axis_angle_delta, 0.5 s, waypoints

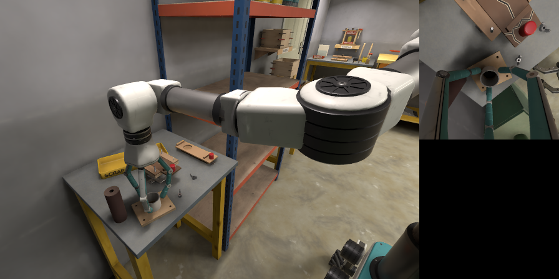R 590 -598 35, 0 0 -100, -45 89 0, 49, tips 0 -29 199, 27 16 200, -28 16 200. Base. Camera 724 -187 476, -56 -65 -51, -76 65 0

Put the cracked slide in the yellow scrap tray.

position: 0.0 0.0 1.8; gripper: 5.7; thumb: 0.0 -0.3 0.1; index: 0.2 0.0 0.0; middle: -0.1 0.0 0.0
base: 0.0 0.0 0.0
